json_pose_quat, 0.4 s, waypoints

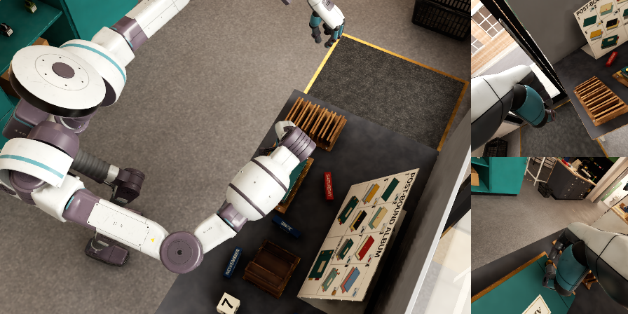R 761 165 911, -1 -1 -100, -25 97 0, 4, tips 24 39 133, 27 72 136, 9 55 92. L 819 476 1123, -1 -1 -100, -97 26 0, 2, tips 21 -41 153, 24 -74 155, 9 -54 92. Base. Camera 845 -683 2372, -14 47 -87, 97 25 -1
{"right": {"position": [0.761, 0.165, 0.911], "rotation": [0.007, 0.127, -0.992, 0.002], "gripper": 0.004, "thumb": [0.024, 0.039, 0.133], "index": [0.027, 0.072, 0.136], "middle": [0.009, 0.055, 0.092]}, "left": {"position": [0.819, 0.476, 1.123], "rotation": [0.005, 0.610, -0.793, 0.002], "gripper": 0.002, "thumb": [0.021, -0.041, 0.153], "index": [0.024, -0.074, 0.155], "middle": [0.009, -0.054, 0.092]}, "base": [0.000, 0.000, 0.000]}

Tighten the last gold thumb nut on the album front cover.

{"right": {"position": [0.761, 0.163, 0.911], "rotation": [0.005, -0.142, -0.990, 0.001], "gripper": 0.000, "thumb": [0.025, 0.045, 0.132], "index": [0.028, 0.070, 0.134], "middle": [0.009, 0.054, 0.088]}, "left": {"position": [0.820, 0.476, 1.123], "rotation": [0.007, 0.612, -0.791, 0.001], "gripper": 0.003, "thumb": [0.022, -0.041, 0.153], "middle": [0.009, -0.054, 0.093]}, "base": [0.000, 0.000, 0.001]}
